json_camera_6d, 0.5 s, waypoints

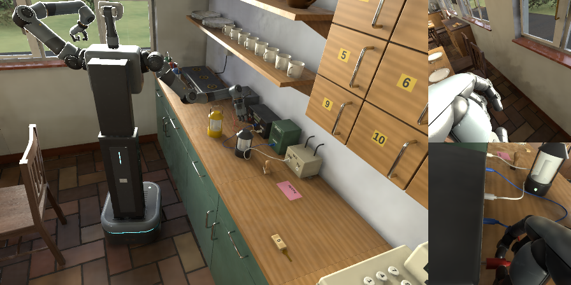R 220 -150 1939, 29 72 62, -4 66 -75, 0, tips 15 33 107, 25 56 109, 6 45 64, -13 42 57. L -875 -671 1826, -6 51 86, 99 -7 11, 13, tips 17 -26 107, 26 -67 109, 6 -44 75, -13 -40 67. Base. Camera 1892, 7 -82 -57
{"right": {"position": [0.220, -0.150, 1.939], "rotation": [0.955, -0.195, -0.222, -0.039, 0.662, -0.749], "gripper": 0.000, "thumb": [0.015, 0.033, 0.107], "index": [0.025, 0.056, 0.109], "middle": [0.006, 0.045, 0.064], "ring": [-0.013, 0.042, 0.057]}, "left": {"position": [-0.875, -0.671, 1.826], "rotation": [-0.122, -0.854, 0.505, 0.991, -0.074, 0.113], "gripper": 0.013, "thumb": [0.017, -0.026, 0.107], "index": [0.026, -0.067, 0.109], "middle": [0.006, -0.044, 0.075], "ring": [-0.013, -0.040, 0.067]}, "base": [0.000, 0.000, 0.000]}

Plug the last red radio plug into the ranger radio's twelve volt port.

{"right": {"position": [0.241, -0.156, 1.949], "rotation": [0.955, -0.197, -0.222, -0.037, 0.664, -0.747], "gripper": 0.000, "thumb": [0.022, 0.055, 0.094], "index": [0.024, 0.035, 0.094], "middle": [0.006, 0.045, 0.064], "ring": [-0.013, 0.043, 0.056]}, "left": {"position": [-0.874, -0.671, 1.826], "rotation": [-0.122, -0.854, 0.505, 0.991, -0.074, 0.114], "gripper": 0.013, "thumb": [0.017, -0.025, 0.108], "index": [0.025, -0.067, 0.109], "middle": [0.006, -0.044, 0.076], "ring": [-0.013, -0.041, 0.067]}, "base": [0.000, 0.000, 0.000]}
